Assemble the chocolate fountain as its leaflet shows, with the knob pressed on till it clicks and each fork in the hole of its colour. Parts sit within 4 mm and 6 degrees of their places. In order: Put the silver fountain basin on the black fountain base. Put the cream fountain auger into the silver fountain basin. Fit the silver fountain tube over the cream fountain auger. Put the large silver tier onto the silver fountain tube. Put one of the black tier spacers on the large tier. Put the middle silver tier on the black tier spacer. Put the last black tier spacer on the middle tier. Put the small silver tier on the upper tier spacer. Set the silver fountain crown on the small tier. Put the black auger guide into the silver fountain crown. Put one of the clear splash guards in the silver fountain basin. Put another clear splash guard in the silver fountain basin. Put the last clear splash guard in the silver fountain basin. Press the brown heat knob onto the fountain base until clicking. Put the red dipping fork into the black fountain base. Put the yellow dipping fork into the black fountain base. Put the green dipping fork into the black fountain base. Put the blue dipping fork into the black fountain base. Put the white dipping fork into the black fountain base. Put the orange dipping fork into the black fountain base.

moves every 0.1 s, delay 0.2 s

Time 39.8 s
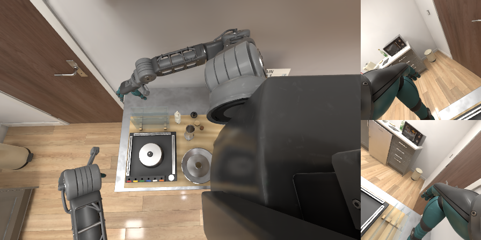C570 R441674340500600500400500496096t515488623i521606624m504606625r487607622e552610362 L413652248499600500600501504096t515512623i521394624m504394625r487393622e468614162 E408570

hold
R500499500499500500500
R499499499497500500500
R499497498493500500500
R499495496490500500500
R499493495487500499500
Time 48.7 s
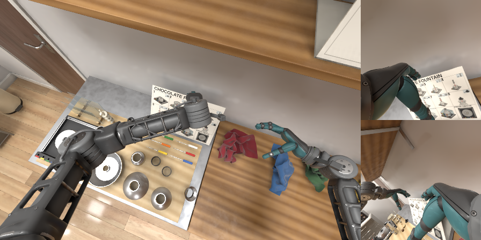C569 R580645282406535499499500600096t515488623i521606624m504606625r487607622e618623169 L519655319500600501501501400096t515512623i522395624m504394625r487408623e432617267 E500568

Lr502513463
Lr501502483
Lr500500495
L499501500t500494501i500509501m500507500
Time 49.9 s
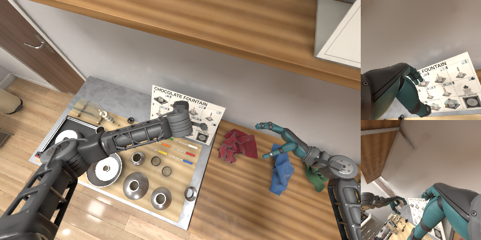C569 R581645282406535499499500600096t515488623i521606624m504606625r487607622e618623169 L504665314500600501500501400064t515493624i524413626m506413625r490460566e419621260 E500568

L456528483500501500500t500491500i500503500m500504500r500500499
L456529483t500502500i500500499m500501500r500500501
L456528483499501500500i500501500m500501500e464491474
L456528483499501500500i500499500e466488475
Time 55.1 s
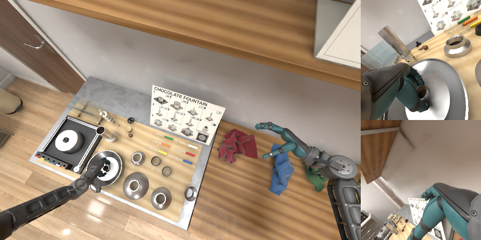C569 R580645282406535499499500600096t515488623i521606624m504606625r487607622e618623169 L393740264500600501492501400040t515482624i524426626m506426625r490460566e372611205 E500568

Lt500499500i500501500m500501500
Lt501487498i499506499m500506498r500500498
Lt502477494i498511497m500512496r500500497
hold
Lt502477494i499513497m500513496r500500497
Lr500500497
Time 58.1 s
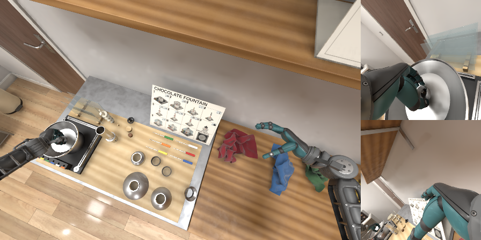C569 R579641283406535501501500600096t515488623i521606624m504606625r487607622e615619169 L335707305500600501560501420032t516478624i523431625m506430625r490457555e364591225 E500568

L499504500
Lt501469489
hold
L499498500
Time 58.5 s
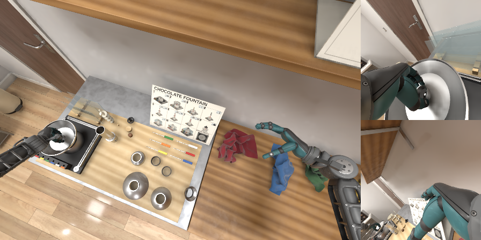C569 R579641283406535501501500600096t515488623i521606624m504606625r487607622e615619169 L332709307500600501563500423032t516478624i523431625m506430625r490457555e367594229 E500568

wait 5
L499499500
hold
hold
L499498501
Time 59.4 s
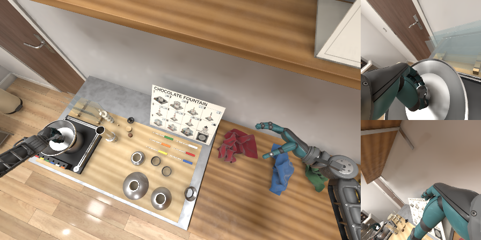C569 R579641283406535501501500600096t515488623i521606624m504606625r487607622e615619169 L331709307500600501563500423033t515478624i523431625m506430625r490457555e367594229 E500568

hold
hold
L500501500
L500504501500500501500
L500506501
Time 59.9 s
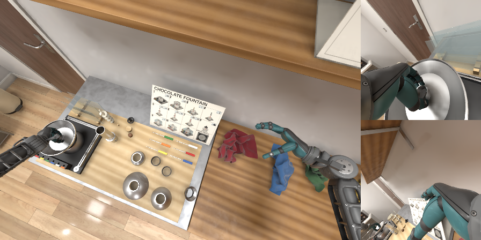C569 R579641283406535501501500600096t515488623i521606624m504606625r487607622e615619169 L331709307500600501563500423033t515478624i523431625m506430625r490457555e367595230 E500568

L499507501499500501500
L499506501
L500506502
L500507501
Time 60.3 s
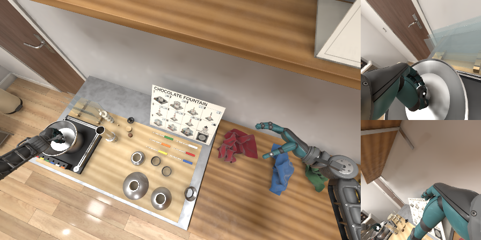C569 R579641283406535501501500600096t515488623i521606624m504606625r487607622e615619169 L331712307499600500563500423033t515478624i523431625m506430625r490457555e369598231 E500568

L500507501
L499506500
L499506500
hold
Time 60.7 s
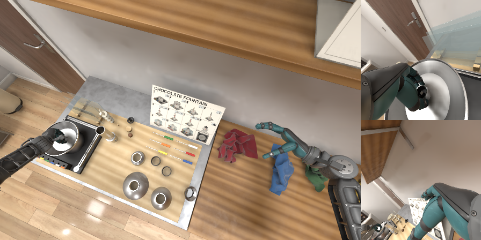C569 R579641283406535501501500600096t515488623i521606624m504606625r487607622e615619169 L331715308499600500563500423033t515478624i523431625m506430625r490457555e371600233 E500568

hold
hold
hold
hold
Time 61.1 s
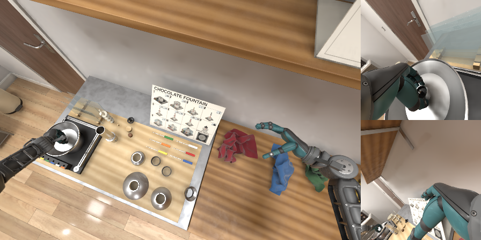C569 R579641283406535501501500600096t515488623i521606624m504606625r487607622e615619169 L331717307499600500563501423033t515478624i523431625m506430625r490457555e372602233 E500568

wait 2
L500500500t501484496i499508498m500508497
Lt499500500i500501500m500501500
Lt500502500i500498500m500498500
Lt500504500i500496500m500496500
Lt500509500i500489500m500490500r500501503
Lt500512500i500486500m500486500r500502506
Lt500508500i500490500m500491500r500503507
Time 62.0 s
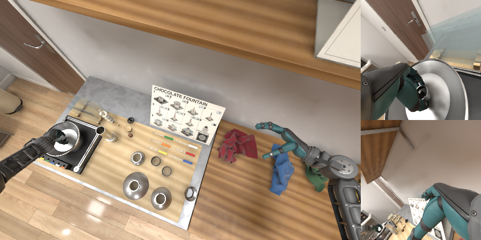C569 R579641283406535501501500600096t515488623i521606624m504606625r487607622e615619169 L331717307499600500563501423038t515481624i524429625m506428626r490457555e372602233 E500568

Lt501503500i500496500r500502506
Lt501499500r500500505
hold
Lt500499500
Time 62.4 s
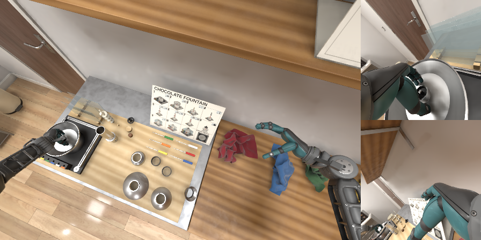C569 R579641283406535501501500600096t515488623i521606624m504606625r487607622e615619169 L331717307499600500563501423060t515491624i524416626m506416626r490460563e372602233 E500568

Lr500500501
hold
hold
L500494500t500488500i500511500m500512500
L500488500i500512500
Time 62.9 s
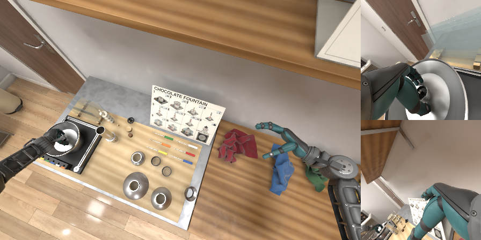C569 R579641283406535501501500600096t515488623i521606624m504606625r487607622e615619169 L331717307499600500563501423059t515490624i524416626m506416626r490460566e372602233 E500568

L502483502t500488500i500512500m500513500
L507481505t500497500i500506500
L519482512500501500500t500498500i500504500
L530483520500503500500t500497500
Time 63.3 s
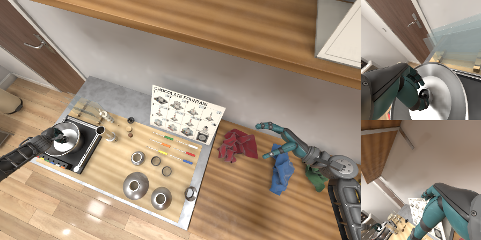C569 R579641283406535501501500600096t515488623i521606624m504606625r487607622e615619169 L332712308499600500563501423034t515478624i524429626m506429626r490460566e369598231 E500568

L539483526500504500500t500497499i500503499m500502499e499490506
L542482528500504499500t500492498i500505498m500505498r500500498e500491509
L543482528500504499500t500499500i500500499m501500500r500500501e502495510
L544482528500504500500i500498501r500500501e504497510
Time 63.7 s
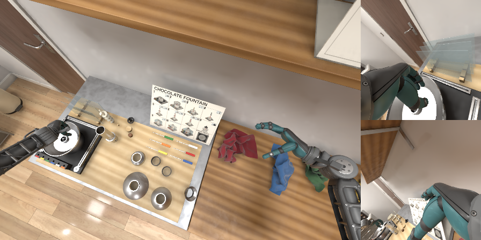C569 R579641283406535501501500600096t515488623i521606624m504606625r487607622e615619169 L346704317498600500560501420028t515475624i524433625m506432625r490460566e367593231 E500568

L544482529500504500500i500497501r500500501e505499513
L544483528500505499500m500499500e506500514
L544483527500507499500e507500515
L543484527500508499500e508500516
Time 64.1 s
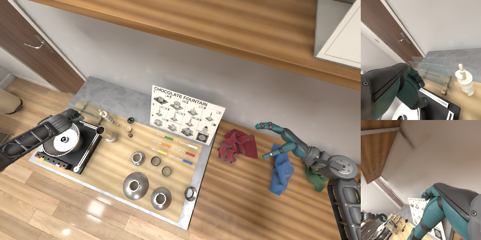C569 R580645282406535499499500600096t515488623i521606624m504606625r487607622e618623169 L368699326499600500555501417028t515475624i524432625m507432626r490460566e371595234 E500568

L539487523500508500500e508501515
L532490519500507500500
L523494513500505499500
L515496509
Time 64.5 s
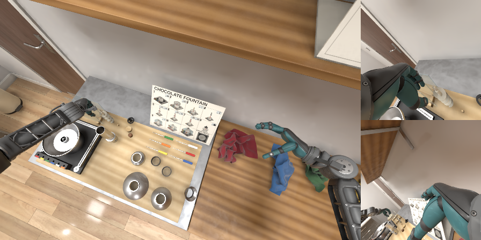C568 R579641283406535501501500600096t515488623i521606624m504606625r487607622e615619169 L383689340499600500545501411028t515475624i524432625m507432625r490460566e372592243 E500568

L507498504500501500500
hold
hold
hold
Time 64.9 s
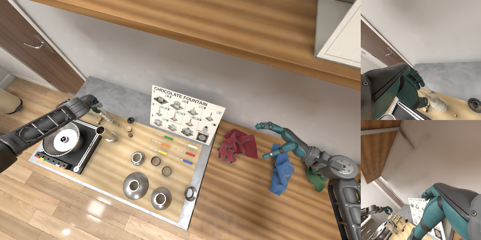C569 R579641283406535501501500600096t515488623i521606624m504606625r487607622e615619169 L388688343500600500542500409028t515475624i524432625m507432625r490460566e374592246 E500568

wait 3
L500503500
L501507499
L501512499501500499500
L501515500
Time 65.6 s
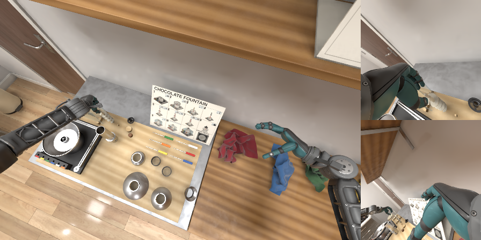C569 R579641283406535501501500600096t515488623i521606624m504606625r487607622e615619169 L388689343500600500542500409028t515475624i524432625m506432625r490460566e374593246 E500568

L501516500
L500514500
L500512500
L500509499
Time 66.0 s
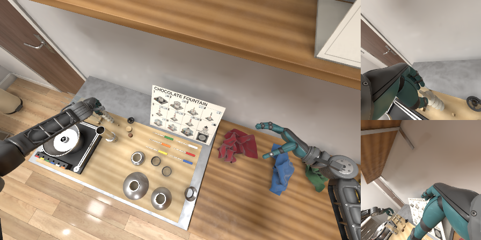C569 R579641283406535501501500600096t515488623i521606624m504606625r487607622e615619169 L389695343501600501542501409028t515475624i524432625m507432625r490460566e376596247 E500568

L500505500
hold
hold
hold
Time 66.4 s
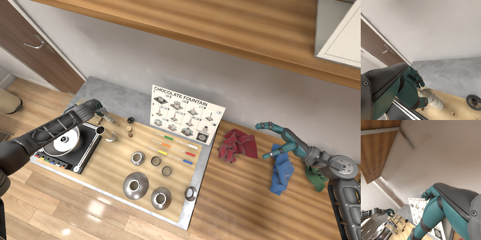C569 R579641283406535501501500600096t515488623i521606624m504606625r487607622e615619169 L389698343501600501542501409028t515475624i524432625m506432625r490460566e378598247 E500568

Lt500495500i500504500m500505500
hold
Lt500495500i500504500m500505500
Lt500496500i500505500m500505500
Lt500496500m500505500
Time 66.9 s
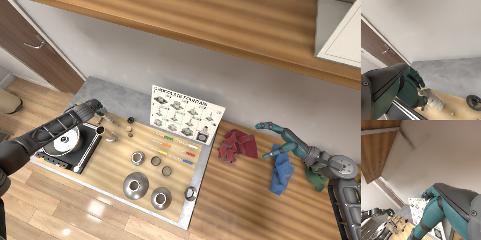C569 R579641283406535501501500600096t515488623i521606624m504606625r487607622e615619169 L389698343501600501542501409020t515471624i524435625m506436625r490460566e378598247 E500568

Lt500496500i500505500m500505500
Lt500496500i500505500m500505500
Lt500496500i500505500m500505500
Lt500496500i500505500m500505500
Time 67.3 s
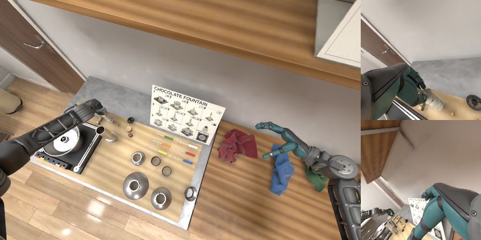C569 R579641283406535501501500600096t515488623i521606624m504606625r487607622e615619169 L389698343501600501542501409011t515466624i524440625m506441625r490460566e378598247 E500568

Lt500501500i500505500m500500499
Li500505500
Lt500495498i500501499m500503498
Lt500490498i499501499m499506499r500500497
